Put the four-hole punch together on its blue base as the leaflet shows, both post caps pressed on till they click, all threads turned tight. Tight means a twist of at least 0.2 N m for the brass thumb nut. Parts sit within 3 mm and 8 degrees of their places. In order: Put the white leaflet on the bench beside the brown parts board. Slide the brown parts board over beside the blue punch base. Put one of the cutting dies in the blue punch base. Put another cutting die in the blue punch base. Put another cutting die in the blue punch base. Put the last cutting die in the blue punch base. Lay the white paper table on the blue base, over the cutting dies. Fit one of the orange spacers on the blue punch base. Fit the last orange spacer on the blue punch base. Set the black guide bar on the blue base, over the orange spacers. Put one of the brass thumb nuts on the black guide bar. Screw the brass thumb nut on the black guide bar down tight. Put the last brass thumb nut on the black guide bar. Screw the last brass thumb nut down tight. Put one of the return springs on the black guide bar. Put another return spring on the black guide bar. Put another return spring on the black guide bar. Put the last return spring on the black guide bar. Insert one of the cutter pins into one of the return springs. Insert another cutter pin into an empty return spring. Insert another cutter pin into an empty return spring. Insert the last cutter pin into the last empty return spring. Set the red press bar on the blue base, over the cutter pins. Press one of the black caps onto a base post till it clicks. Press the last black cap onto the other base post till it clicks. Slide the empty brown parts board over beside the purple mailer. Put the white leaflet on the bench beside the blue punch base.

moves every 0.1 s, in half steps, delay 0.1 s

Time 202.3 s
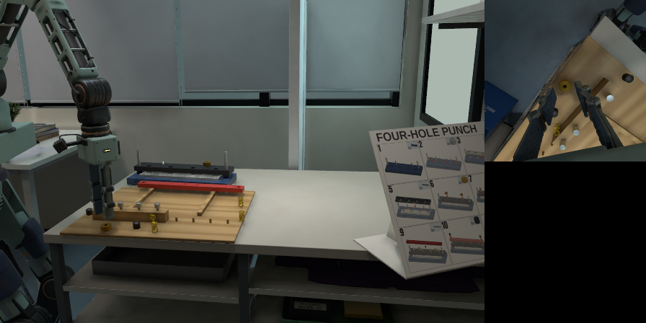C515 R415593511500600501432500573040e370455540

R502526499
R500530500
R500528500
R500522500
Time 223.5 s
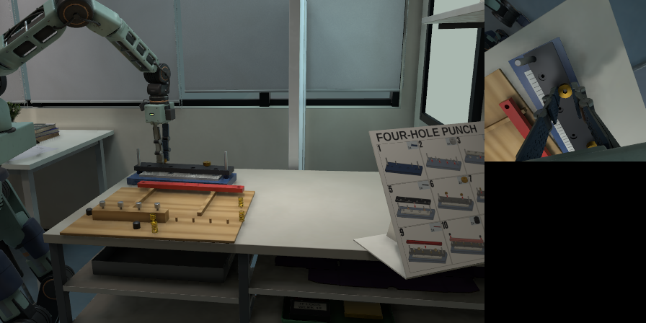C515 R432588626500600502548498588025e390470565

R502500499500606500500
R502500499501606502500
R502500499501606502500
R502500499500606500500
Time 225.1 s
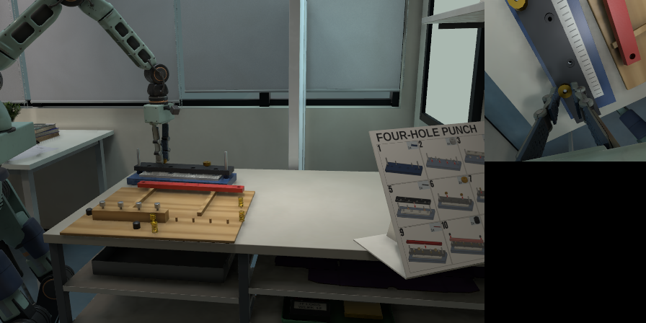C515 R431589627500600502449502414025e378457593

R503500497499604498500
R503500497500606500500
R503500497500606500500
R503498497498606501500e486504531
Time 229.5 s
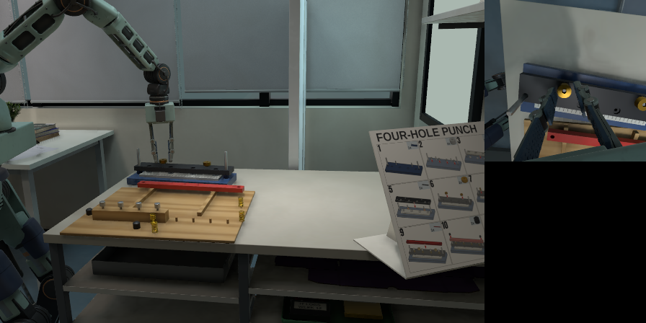C515 R432588626501600502598499520036e386464574

R498500501500390500500
R500500500499390498500
R500500500499392498500
R500502500500394500500
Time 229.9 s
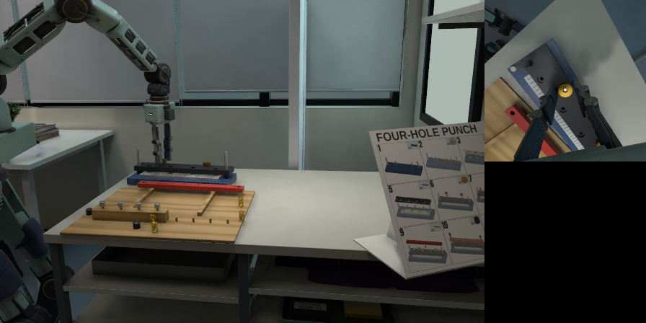C515 R432588626500600501552499586036e389468567

R501502502500408500500e513526473
R500500500500430500500
R500500500500462500500
R500500500500488500465
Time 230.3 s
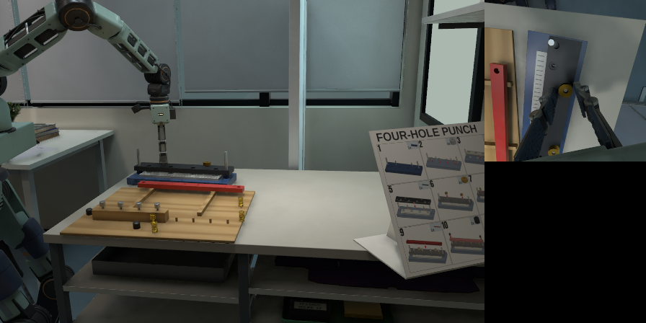C515 R432588626500600501476499597036e392473562

hold
hold
hold
hold
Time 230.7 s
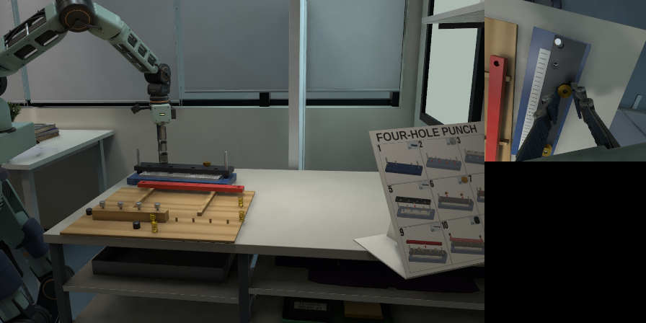C515 R432588626500600501471499596025e392473561

hold
R501500497500528500500
R500500496500560500500
R501500497500586500500
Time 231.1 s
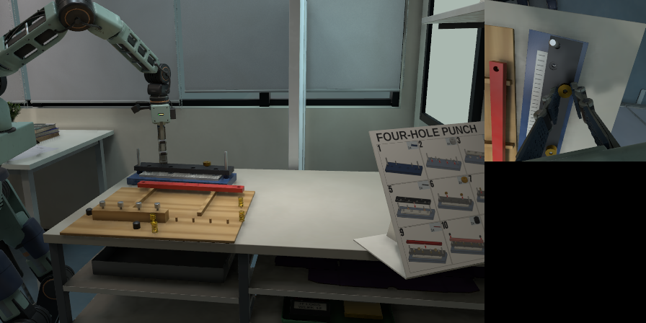C515 R432588626500600501484499599025e392473562

R501500497500602500500
R501500497500610500500e487478527
R501500497500612500500
R501500497501612502500
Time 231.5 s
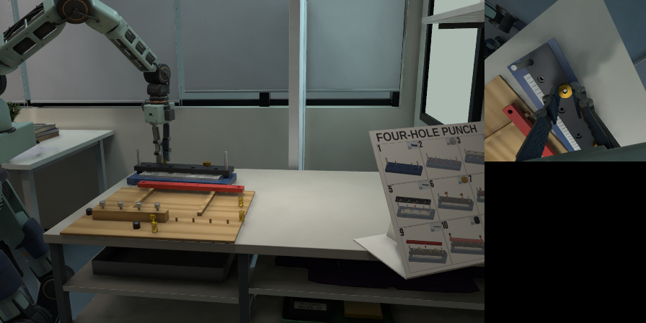C515 R432589626501600501556498583025e389468567

R502500499501612502500
R502500499500610500500
R502500499498610501500
R502500499498610501500
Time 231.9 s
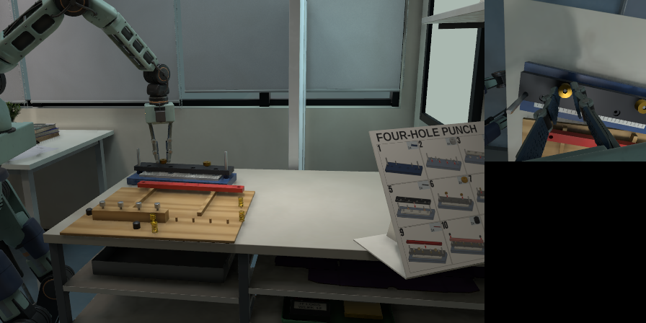C515 R431589626500600502599499514025e386463574

R503500501500612500500
R503498501500610500500
R504498500500610500500
R504498500500610500500
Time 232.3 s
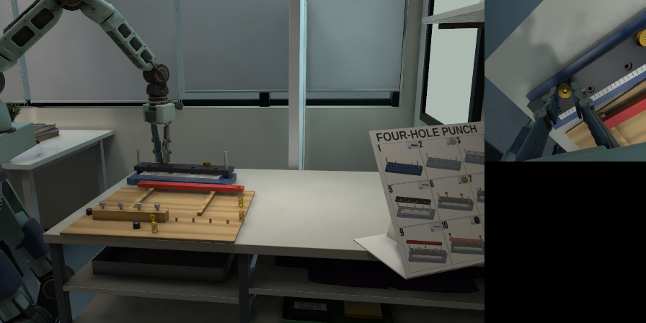C515 R431589626501600502577501436025e382460582

R504498500500612500500e488492530
R504498500502612499500
R506498498502612499500
R506498498500610500500
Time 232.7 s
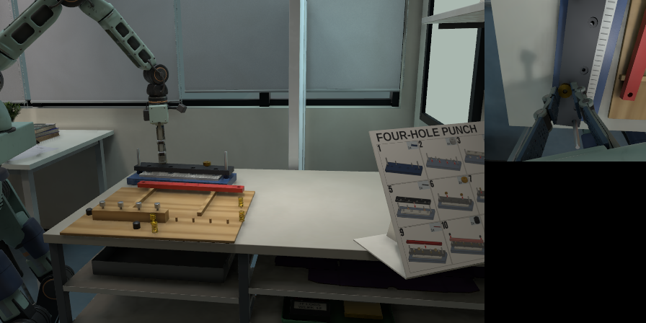C515 R431589626501600502514502401025e379458590

R506498498500610500500
R506498498500612500500
R506498498500612500500
R505498496499610498500
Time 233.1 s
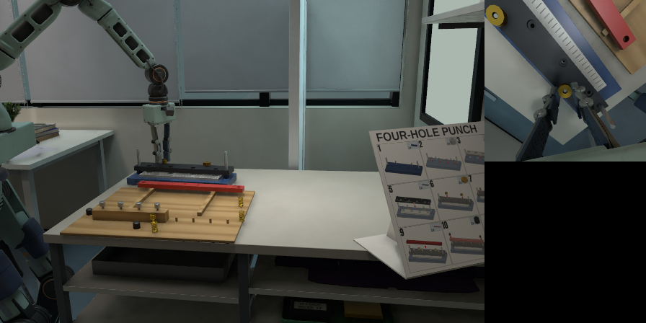C515 R431589627500600502429502430025e376457597

R503498497499612498500
R503498497498610501500
R503498497498612501500
R503498497498612501500
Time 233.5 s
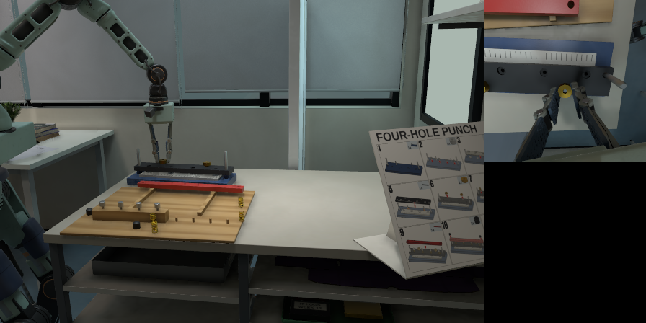C515 R431589627500600502400500495025e372458605

R503498497500610500500
R503498497500610500500
R501498497498608501500e486510531
R501498497498592501500
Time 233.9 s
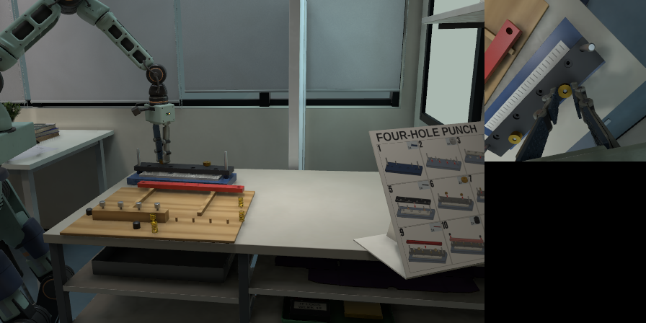C515 R431589627500600502429499571025e368459613

R501498497500570500500e484514536
R501498497500540500500
hold
hold
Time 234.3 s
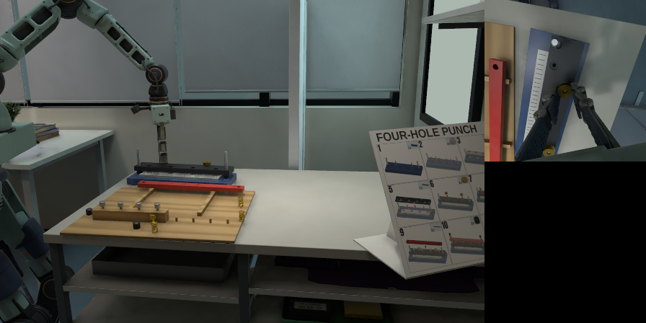C515 R431590627500600502476498597025e366462619

hold
R501498497500500500511
hold
hold
R499500503498498501500
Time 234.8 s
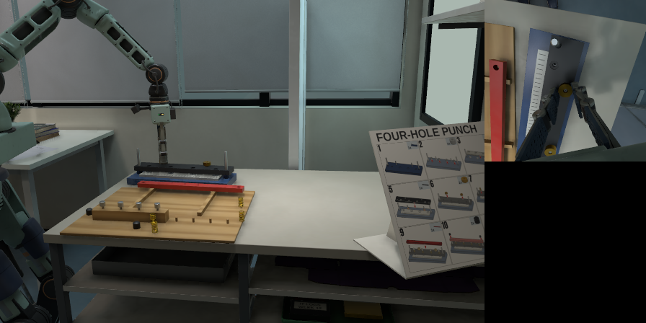C515 R431589626500600502477498597032e366461619

R499500503498494501500
R498502501500472500500
R499502498500444500500
R500500500499418498500
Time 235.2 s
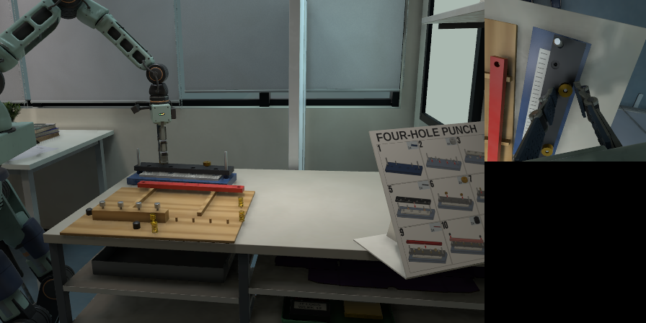C515 R431589627500600501467499595036e366461619

R501498502499400498500
R500498500500392500500
R499500498500390500500
R500500500500392500500
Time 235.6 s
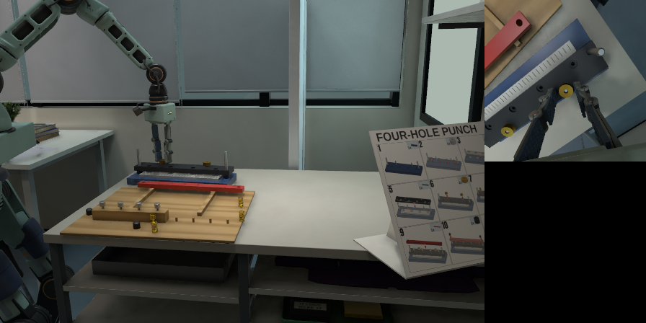C515 R431589627500600501414500551036e369459613

R500500500500390500500
R500500500500390500500
R499500498499390498500
R500500500499392498500
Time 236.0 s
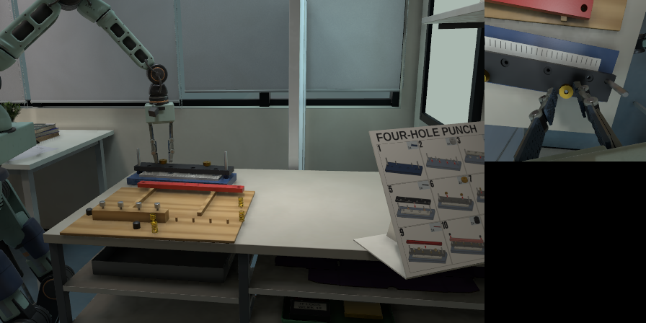C515 R431589626501600501404501470036e372458605

R500500500500392500500
R502500499500392500500
R502500499500390500500
R500500500500390500500
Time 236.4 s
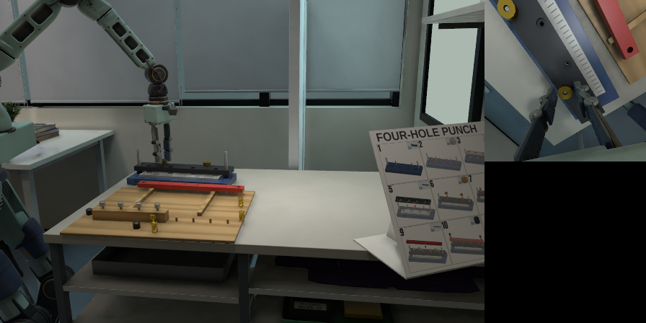C515 R431589626501600502456502410036e375457598

R500500500500390500500
R500500500500392500500
R500500500499392498500
R500500500499390498500
